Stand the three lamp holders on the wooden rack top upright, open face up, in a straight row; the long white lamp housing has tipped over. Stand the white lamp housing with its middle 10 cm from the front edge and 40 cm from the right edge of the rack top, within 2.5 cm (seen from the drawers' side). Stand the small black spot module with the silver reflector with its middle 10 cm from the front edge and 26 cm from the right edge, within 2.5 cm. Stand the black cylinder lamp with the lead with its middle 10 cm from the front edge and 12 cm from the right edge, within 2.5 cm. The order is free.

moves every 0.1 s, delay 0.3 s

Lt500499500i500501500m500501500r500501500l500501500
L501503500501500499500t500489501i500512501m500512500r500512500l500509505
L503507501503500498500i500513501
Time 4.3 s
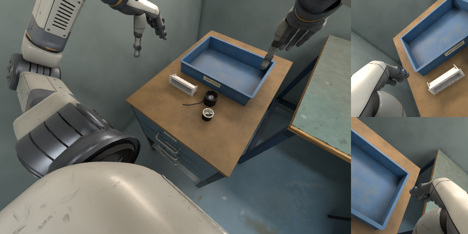C559 R570560338500600500563500577096t515488623i521606624m504606625r487607622l472604602e582519257 L482561353500600500438500422096t515512623i521394624m504394625r487393622l472396602e419556312

L504510501505500496500t500485501i500513501m500512500r500512500
L505513501506500495500t500487500i500512500m500512500r500512500l501510504
L506518501507500494500t500487500i500511500m500512500r500512500l501511502
L508522502509500493500t500488500i500510500m500512500r500512500l500512502
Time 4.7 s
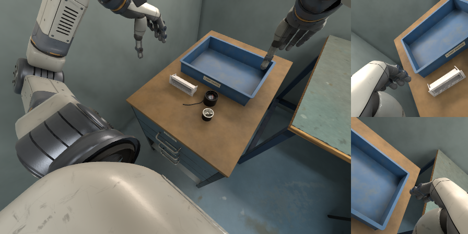C559 R570560338500600500563500577096t515488623i521606624m504606625r487607622l472604602e582519257 L483563354503600505438505422078t515500624i521408625m504406625r487405622l472404607e420561311

L510525502511500492500t500488500i500511500m500512500r500512500l500511500
L511528502512500491500t500490500i500512500m500512500r500512500l500511500
L510528502512500490500t500491500i500512500m500512500r500512500l500510500
L509527502511500490500t500492500i500506500m500505500r500505500l500504500
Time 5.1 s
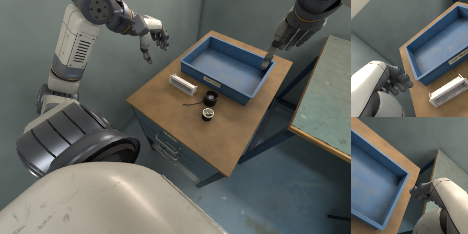C559 R570560338500600500563500577096t515488623i521606624m504606625r487607622l472604602e582519257 L487572355513598517439522424049t515485624i521421626m504420625r488420622l472419610e423578304

L510527502511500491500t500497500i500504500m500504500r500504500l500504500
L511529502512500491500t500497500m500502500r500502500l500503500
L511529502512500490500t500498499i500503499
L510528502512500490500t501492498i500505499m500504499
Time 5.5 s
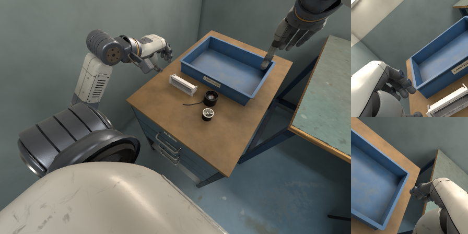C559 R570560338500600500563500577096t515488623i521606624m504606625r487607622l472604602e582519257 L492584357527590534444543430029t515475625i521432626m504430625r488430622l472427609e429595286

L510527503512500491500t500499500i500499500m500501500
L511529503512500491500
L512529503512500490500
L512527503511500490500i500499500m500499500
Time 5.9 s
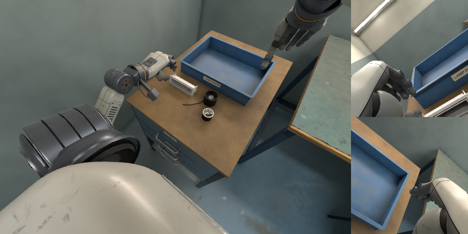C559 R570560338500600500563500577096t515488623i521606624m504606625r487607622l472604602e582519257 L496595358538580547450560438021t516471623i521436625m504434625r488432622l472430610e434601271

L509522503509500492500
L507517503507500495500
L507513503505500496500
L507510503503500497500
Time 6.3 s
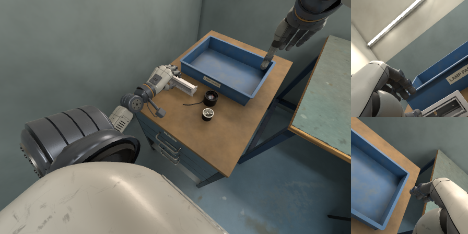C559 R570560338500600500563500577096t515488623i521606624m504606625r487607622l472604602e582519257 L501607360548565559459576449025t515473624i521433625m504433625r488432622l472430610e433600263

L505506502502500498500
hold
hold
hold
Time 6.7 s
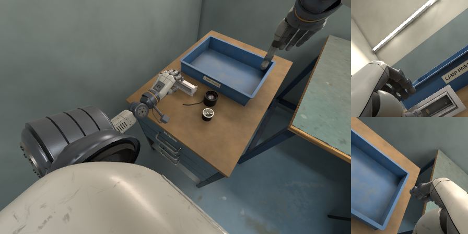C560 R570560338500600500563500577096t515488623i521606624m504606625r487607622l472604602e582519257 L505612361551559563463581455025t515473624i521433625m504433625r488432622l472430610e426596271

hold
L504504506
L509507512500501500500
L512509515
L512509515500501500500
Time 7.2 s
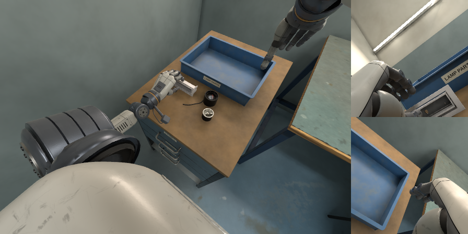C559 R570560338500600500563500577096t515488623i521606624m504606625r487607622l472604602e582519257 L505612361551558563463581455025t515473624i521433625m504433625r488432622l472430610e426596272

L510507513e506500519
L508505510
L505503505
hold
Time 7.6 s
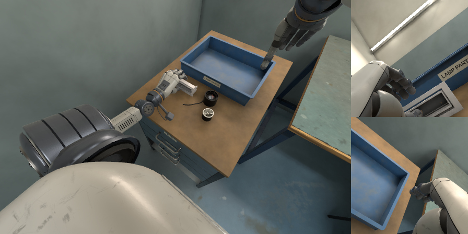C559 R570560338500600500563500577096t515488623i521606624m504606625r487607622l472604602e582519257 L509615367552558562463581455025t515473624i521433625m504433625r488432622l472430610e429597279

hold
Lt500495500i500505500m500505500r500505500l500505500
hold
Lt500495500i500505500m500505500r500505500l500506500
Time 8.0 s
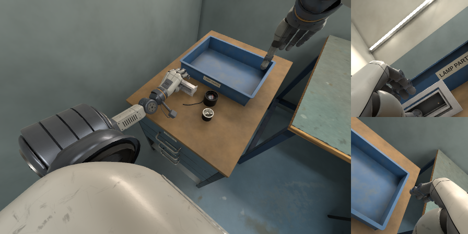C559 R570560338500600500563500577096t515488623i521606624m504606625r487607622l472604602e582519257 L511617370552558562463581455025t515473624i521433625m504433625r488432622l472430610e430597282

Lt500496500i500505500m500505500r500505500l500506500
Lt500496500i500505500m500505500r500505500l500506500
Lt500501500i500505500m500505500r500505500l500506500
Lt500501500i500505500m500505500r500505500l500506500
